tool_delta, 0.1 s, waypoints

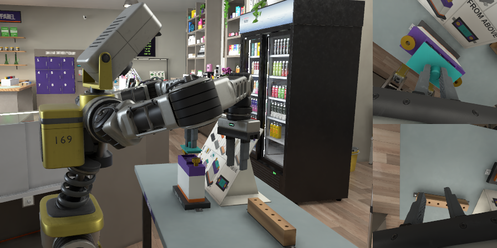R 136 257 937, 0 100 0, -60 0 80, 37. L 19 275 1256, 0 100 0, 68 0 -73, 18. Base. Camera 479, 0 16 99, 100 -1 0

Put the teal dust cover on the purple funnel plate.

R500501500500500500501 L500499509499500500482 B500500500
